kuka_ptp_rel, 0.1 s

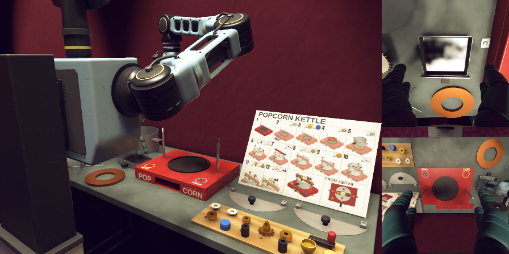R joints 117 17 -90 91 116 -98 -14, 412 -2 1182, 0 0 -100, 0 100 0, 112, tips 19 -66 131, 19 66 131, -19 66 131, -19 -66 131. L joints 78 62 -94 104 -100 77 -51, 456 283 896, 0 0 -100, -8 -100 0, 112, tips 19 75 126, 19 -75 126, -19 -75 126, -19 74 126. Torso joints 738. Base. Camera -364 -626 1301, 79 56 -25, 57 -82 -1

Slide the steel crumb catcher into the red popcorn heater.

R: PTP_REL {A1 0.06, A2 -0.05, A3 0.05, A4 -0.14, A5 0.06, A6 -0.10, A7 -0.06}
L: PTP_REL {A1 0.27, A2 0.02, A3 -0.18, A4 0.04, A5 0.14, A6 0.03, A7 0.00}
SET_torso({t1 -0.9})
